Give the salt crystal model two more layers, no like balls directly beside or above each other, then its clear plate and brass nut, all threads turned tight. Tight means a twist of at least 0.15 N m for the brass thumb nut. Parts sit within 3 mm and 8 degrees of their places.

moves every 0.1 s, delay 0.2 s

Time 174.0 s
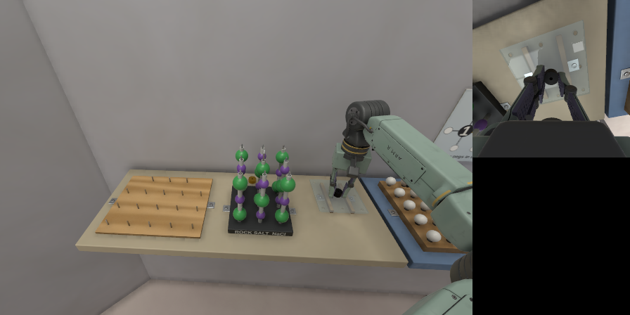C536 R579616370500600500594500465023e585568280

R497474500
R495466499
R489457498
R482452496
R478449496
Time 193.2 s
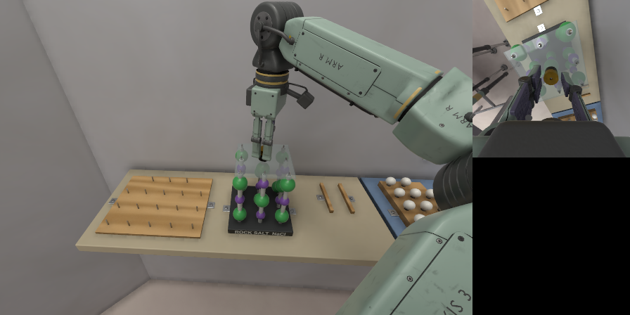C536 R518569359499600500523500597036e569539290

R500500500500441500500e501509506
R500500500500441500500e500503503
R500500500500441499500e499497499
R500500500500441500500e500501501
R500500500500441500500e500500500
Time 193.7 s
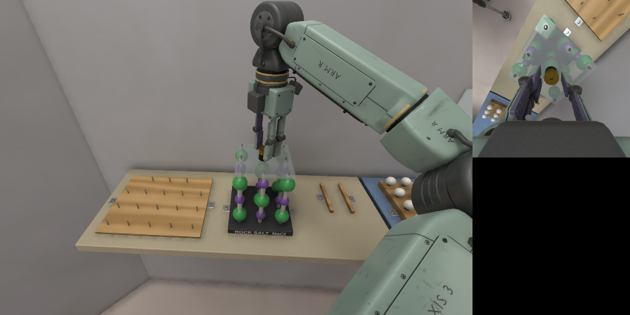C536 R518569359500600500427500569036e569544293

R500500500500441500500e500502502
R500500500500440500500e500500500
R500500500500442500500e499498499
R500500500500441500500e500499499
R500500500500441500500e500499500
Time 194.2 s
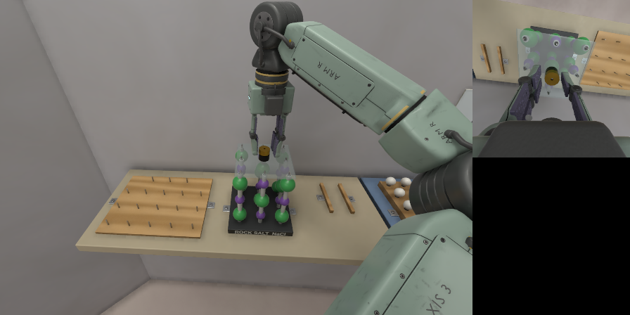C536 R518569359500600500404500472036e569544293

R500500500500441500500e500501501
R500501500500441500500e500498498
R500500500500441500500e500502501
R500500500500440500500e500498499
R500500500500440500500
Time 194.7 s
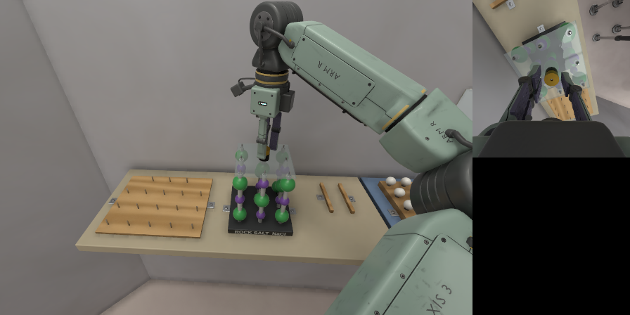C536 R518569359500600500475500403036e569544293

R500500500500440500500e500499499
R500500500500440500500e500499499
R500500500500441499500e499496498
R500500500500441500500e500502501
R500500500500440500500e500500500
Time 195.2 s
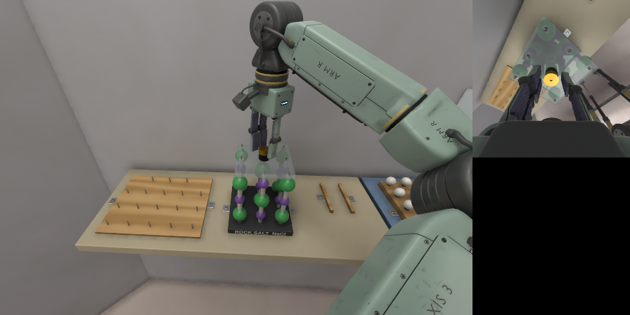C536 R518569359500600500571500430036e569544293

R500500500500444500500
R499500500500456500500
R498501500500471500464
R500500500500484500500e500502502
R500500500500494500500
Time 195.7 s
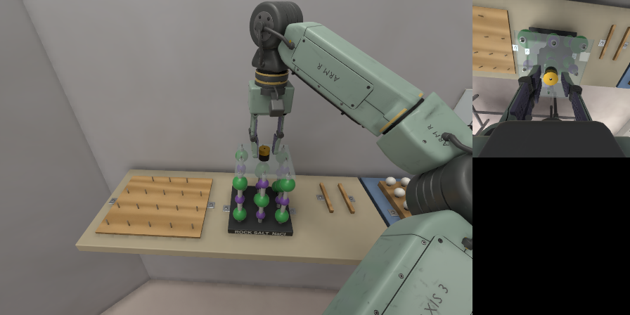C536 R518569359500600500599500514036e570548295

R500500500500518500500
R499500500500541500500
R499500500500555500500
R499500500500558500500
R499500500500558500500e495477486
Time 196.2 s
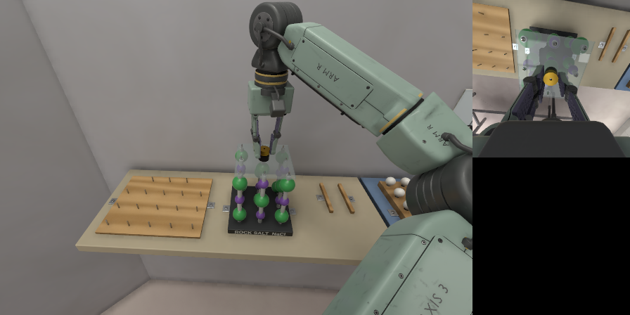C536 R518570359500600500599500487024e569544293

R499500500500557500500
R499500500500557500500e497488493
R499500500500557500500e499496498
R499500501500557500500e500501501
R500500501500557500500e500502502
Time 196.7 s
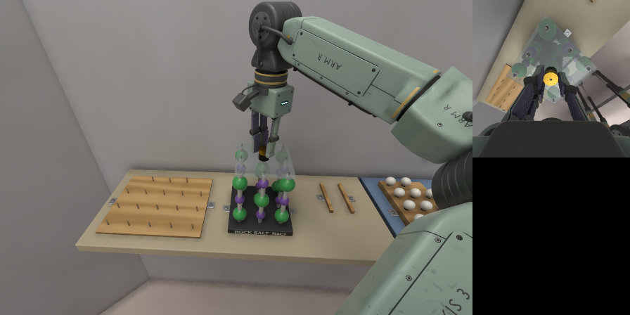C536 R518570359500600500541500409024e568536288

R500500501500558500500e500500500
R500500501500558500500e500502501
R500500501500557500500e500501501
R500500501500558500500e500502501
R500500501500557500500e499497498
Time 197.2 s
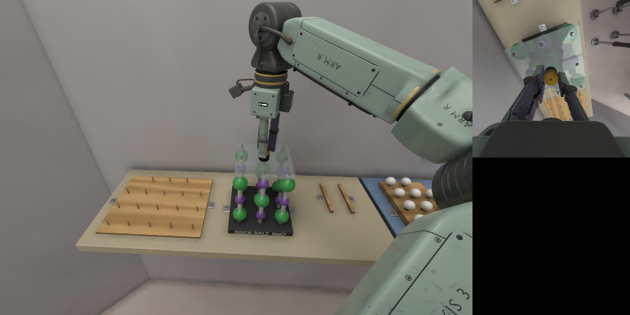C536 R518569359500600500445500417024e568536288

R500500501500557500500e500499499
R500500501500557500500e501501500
R501500500500557500500e500500500
R501500500500557500500e501502501
R501500500500558500500e500500500
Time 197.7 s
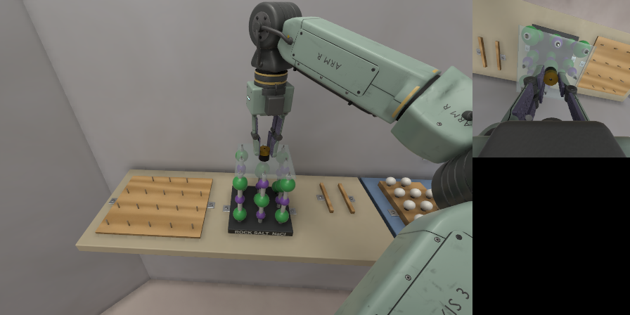C536 R518569359500600500400500502024e567536288

R501500500500557500500e500500500
R501500500500557500500e500501500
R500500500500558500500e500500500
R500500500500557500500e501502501
R500500499500557500500e500497498
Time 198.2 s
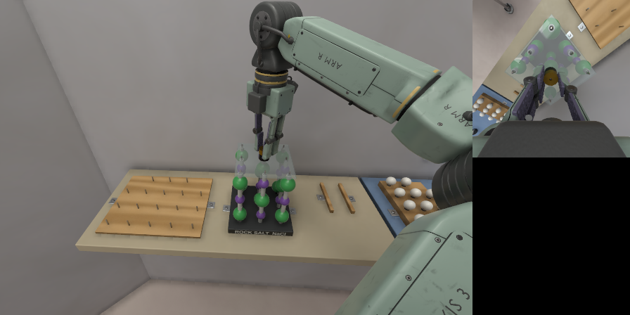C536 R518569359499600500449500586024e568536288

R500500499500558500500e500499499
R500500499500558500500e498494496
R500500499500553500500
R500500499500535500500
hold
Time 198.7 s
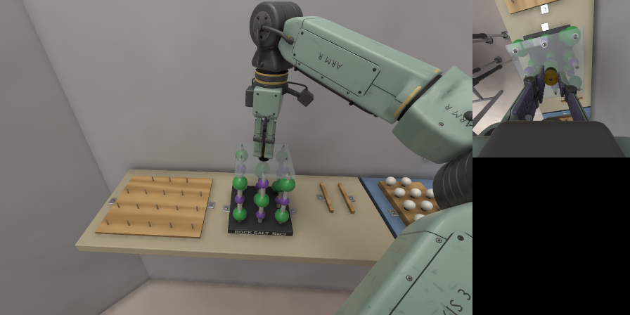C536 R518569359500600500545500589024e567533286

hold
R500500499500500500500
hold
hold
R499500499500497500512
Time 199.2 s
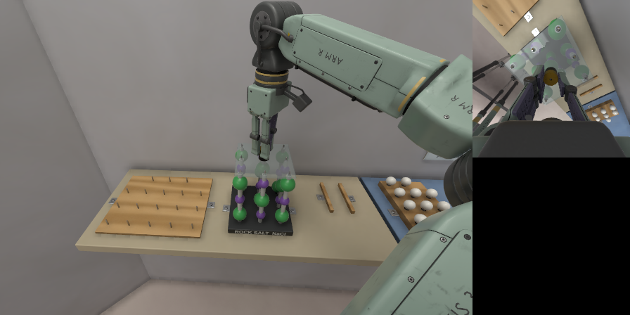C536 R518569359500600500564500577024e566532285

R499500499500490500500
R499500499500472500500
R500500500500454499500
R500500501500445499500e506523515
R500500500500442500500
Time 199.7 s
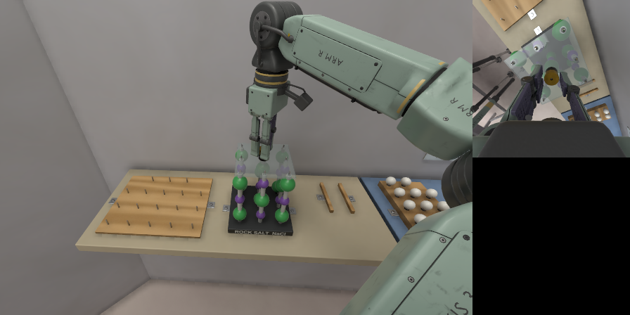C536 R518569359500600500542500591036e568535288

R500500500500441500500
R500500500500442500500
R500500500500443500500e500506505
R500500500500442500500e500502502
R500500500500442499500e499498500
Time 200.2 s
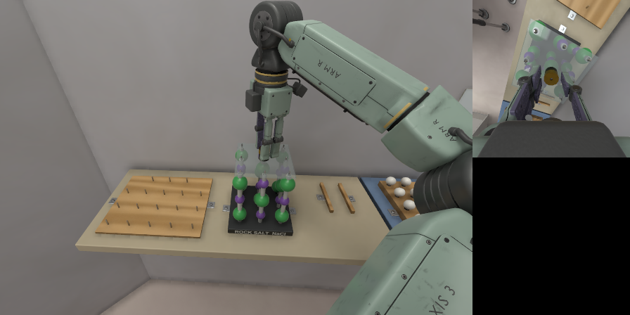C536 R518569359499600500445499583036e569545293

R500500500500442499500e499497499
R500500500500441500500e499499501
R500500500500443500500e500499500
R500500500500443500500e500501501
R500500500500442500500e500499499
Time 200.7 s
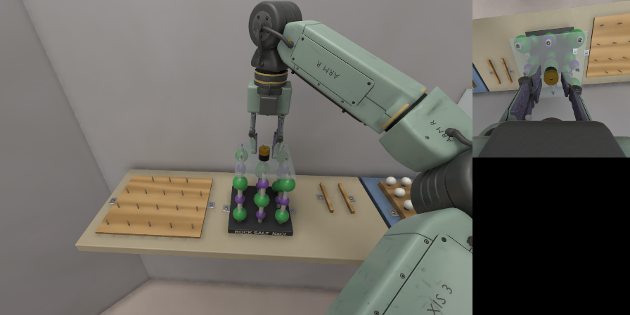C536 R518569359500600500400500495036e569544293

R500500500500442500500e500501501
R500500500500442500500e499497499
R500500500500443500500e500501501
R500500500500443500500e500499499
R500500500500441500500e500503502
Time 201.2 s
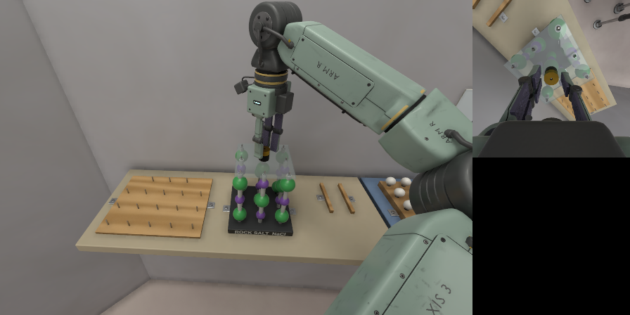C536 R518569359500600500452500413036e569544293

R500500500500441499500e500499499
R500500500500441500500e500503502
R500500500500442500500e500498499
R500501500500442500500e500500500
R500500500500443499500e500497498
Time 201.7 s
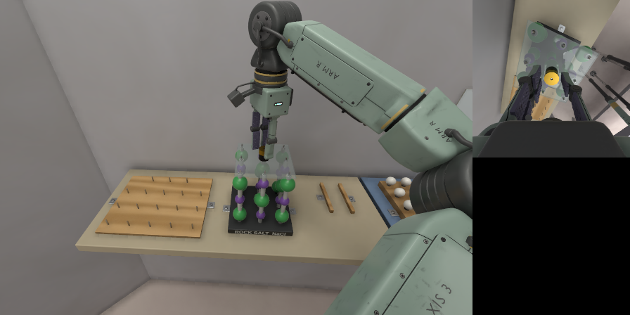C536 R518569359500600500550500414036e569545294

R500500500500442500500e500501501
R500500500500442500500e500499500
R500500500500442500500
R500500500500446499464
R500501500500463500500
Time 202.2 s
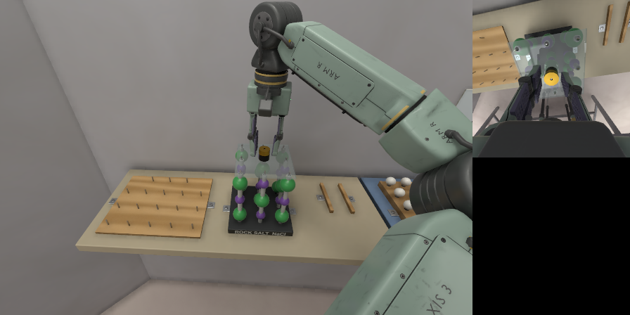C536 R518570359500600500600500499036e570546294

hold
R500500500500516500500e499492495
R500499500500543500500
R500499500500557500500
R500499500500560500500
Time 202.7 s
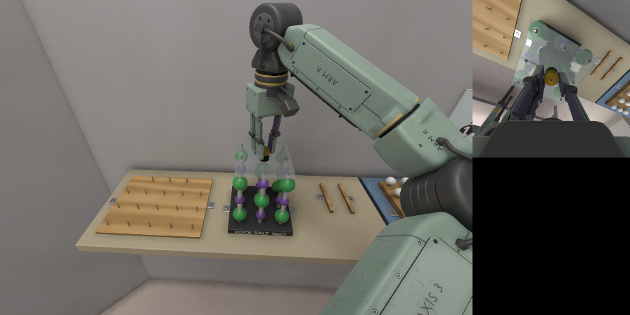C536 R518570359500600500597500525025e569546294

R500499500500558500500
R500499500500558500500e495477487
R500499500500559500500e496485492
R500499500500559500500e498494497
R500499500500559500500e499500500
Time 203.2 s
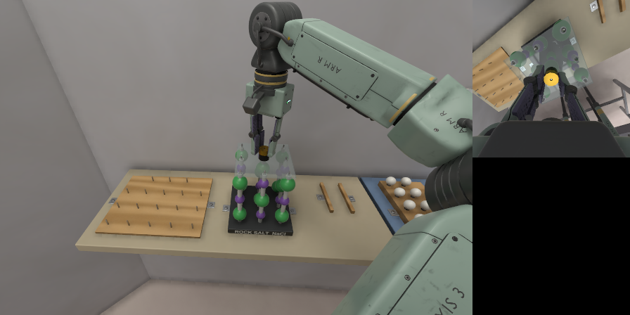C536 R518570359500600500570500428024e568536288

R500499500500559500500e500501501
R500499500500560500500e499499500
R500499500500559500500e500500501
R500499500500560500500e500499500
R500499500500559500500e500500500
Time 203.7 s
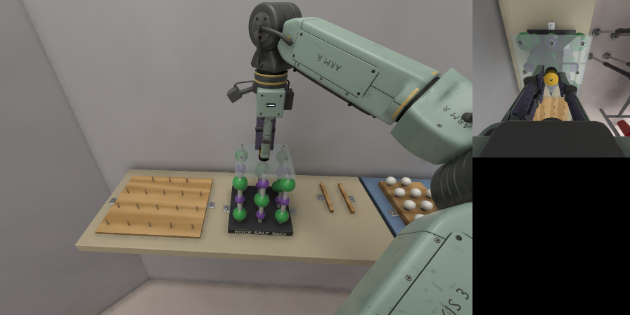C536 R518570359500600500473500404024e568536288

R500499500500559500500e500501501
R500499500500560500500e499499499
R500499500500559500500e500500500
R500499500500559500500e500499499
R500499500500559500500e500500500
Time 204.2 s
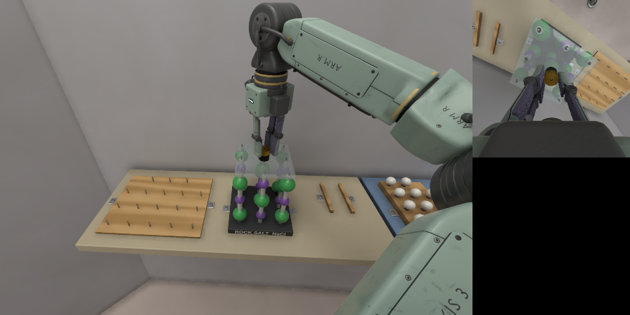C536 R518570359500600500403500475024e568536288

R500499500500560500500e500501500
R500499500500559500500e500499499
R500499500500559500500e500500501
R500499500500559500500e500499500
R500499500500559500500e500500500
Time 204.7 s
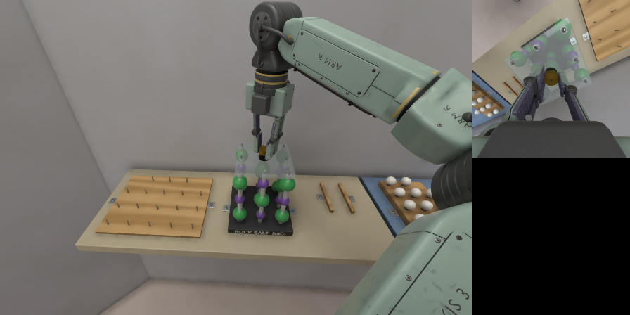C536 R518570358500600500430500571024e568536288

R500499500500559500500e500500500
R500499500500558500500e499498499
R500499500500559500500
R500499500500556499500
R500499500500537499500e494486493
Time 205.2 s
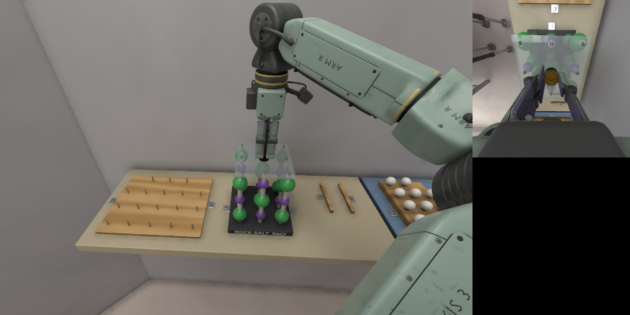C536 R518570359499600500525500597024e567534287

R500499500500514500500
R500499500500503500500
hold
hold
hold
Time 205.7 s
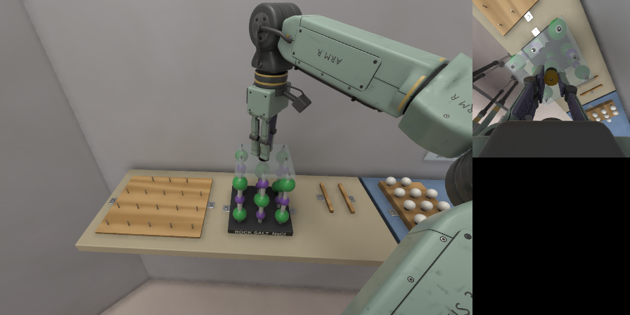C536 R518570359500600500564500577024e566531285

hold
hold
R500498500
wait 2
R500498500500497500512
R500498500500491500500
R500498500500473500500
R500500500500454500500
R500501500500444500500
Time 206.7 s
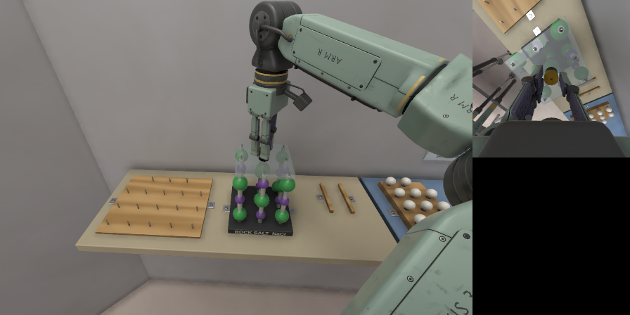C536 R518569359500600500550500587036e566533286

R500501500500442500500
R500500500500442500500e505523514
R500500500500443500500
R500500500500442499500e501509506
R500500500500441499500
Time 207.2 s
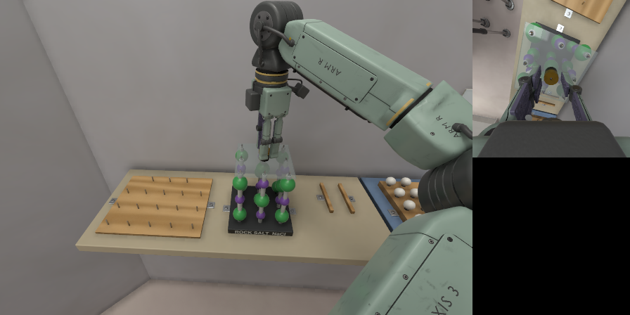C536 R518569359499600500454500589036e569544293

R500500499500443500500e500499500
R500501500500443500500
R500500500500442500500e500497498
R499500500500441500500e499498499
R500499500500441500500e499495497
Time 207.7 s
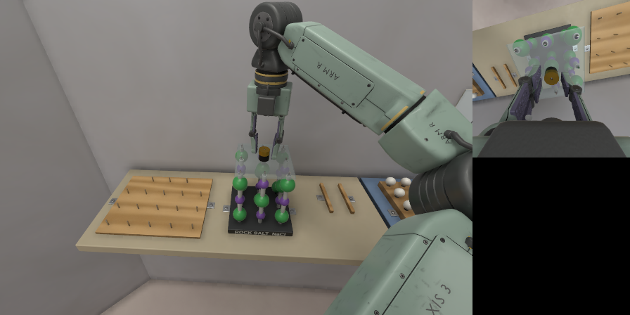C536 R518570359500600500400500507036e569545294

R500500500500442500500e500501501
R500500500500443500500e500500500
R500500500500442500500e500502502
R500500500500441500500e500500500
R500500500500441500500e500502501
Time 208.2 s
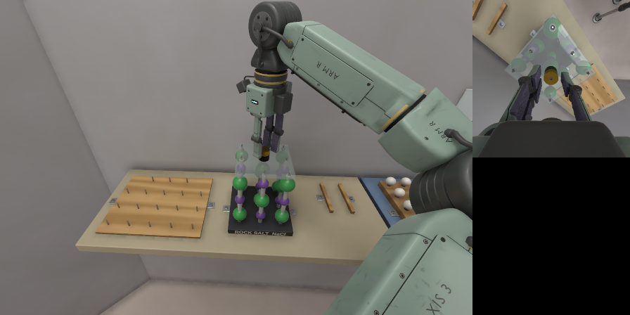C536 R518569359500600500443500418036e569545293

R500501500500442500500e500500500
R500500500500443500500e499497499
R500500500500442500500e500498499
R500500500500441499500e500499499
R500500500500442499500e500501501
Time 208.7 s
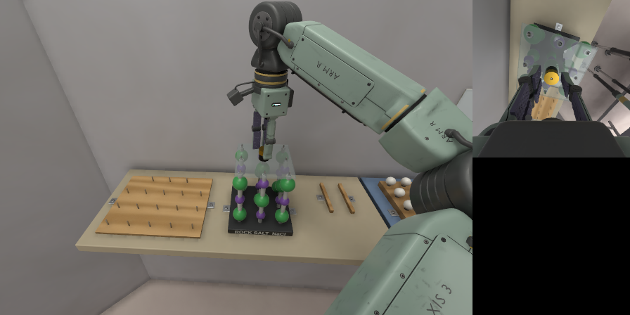C536 R518569359500600500541500409036e569544293

R500500500500442500500e500500500
R500500500499443500500e500502501
R501500500500442500500e500497498
R500500500500442500500e500502501
R500500500500445500464
